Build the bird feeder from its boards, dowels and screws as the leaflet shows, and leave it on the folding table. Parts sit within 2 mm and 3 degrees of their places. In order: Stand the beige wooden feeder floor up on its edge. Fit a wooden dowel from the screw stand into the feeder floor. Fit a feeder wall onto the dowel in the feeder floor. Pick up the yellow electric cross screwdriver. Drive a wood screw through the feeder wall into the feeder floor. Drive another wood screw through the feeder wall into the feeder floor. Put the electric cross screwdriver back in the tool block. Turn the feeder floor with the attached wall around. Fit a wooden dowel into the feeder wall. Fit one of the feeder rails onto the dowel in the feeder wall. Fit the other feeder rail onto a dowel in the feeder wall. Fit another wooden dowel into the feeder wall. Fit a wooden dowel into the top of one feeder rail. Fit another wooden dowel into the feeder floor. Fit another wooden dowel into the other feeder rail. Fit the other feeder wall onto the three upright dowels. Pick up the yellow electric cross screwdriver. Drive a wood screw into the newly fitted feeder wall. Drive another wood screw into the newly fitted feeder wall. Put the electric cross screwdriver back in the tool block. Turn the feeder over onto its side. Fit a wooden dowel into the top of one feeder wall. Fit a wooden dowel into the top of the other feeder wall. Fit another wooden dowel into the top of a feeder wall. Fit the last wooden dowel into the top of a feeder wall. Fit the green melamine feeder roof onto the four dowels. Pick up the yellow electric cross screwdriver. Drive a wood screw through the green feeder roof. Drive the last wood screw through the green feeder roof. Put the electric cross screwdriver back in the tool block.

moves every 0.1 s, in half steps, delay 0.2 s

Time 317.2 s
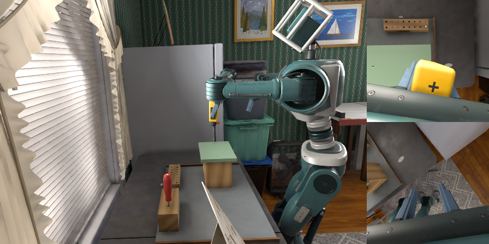C513 R599585660465593489537524590044e692534665 L535573584463592510526500597042e531530507

hold
hold
L497534499
hold
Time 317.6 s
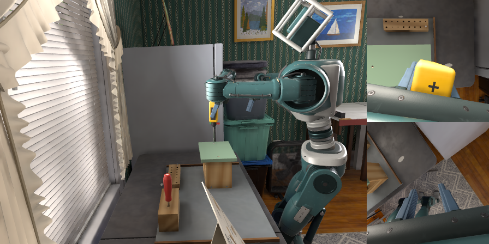C513 R599585660465593489537524590044e692534665 L535574584463592510526500597042e531530507

L497534499
hold
L497534499
hold
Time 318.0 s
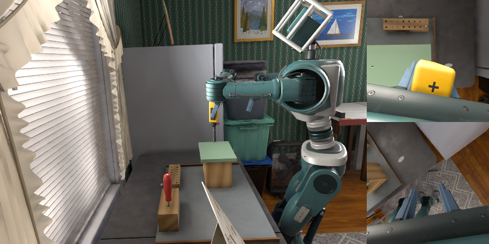C513 R599585660465593489537524590044e692534665 L535574584463592510526500597042e531530507

L497534499
hold
L497534499
hold
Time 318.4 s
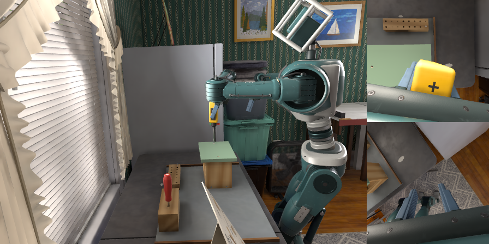C513 R599585660465593489537524590044e692534665 L535574584463592510526500597042e531531507

L497534499
L498534501
L498534501
L497536499
